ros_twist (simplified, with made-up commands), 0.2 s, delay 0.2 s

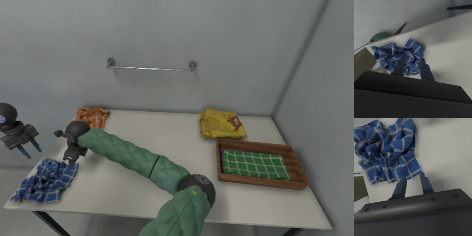R 488 328 65, -17 37 -91, 90 43 0, 35. L 416 487 103, -1 -17 -99, 100 -7 0, 34. Base. Camera 264 -315 745, 68 36 -64, 48 -88 2

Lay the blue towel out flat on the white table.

right_twist: {linear: {x: -0.008, y: 0.012, z: -0.030}, angular: {x: 0.04, y: 0.02, z: 0.00}}
right_gripper: {position: 0.035}
left_twist: {linear: {x: 0.002, y: -0.007, z: -0.054}, angular: {x: 0.04, y: 0.03, z: -0.57}}
left_gripper: {position: 0.034}
cmd_vel: {linear: {x: 0.000, y: 0.000}, angular: {z: 0.00}}
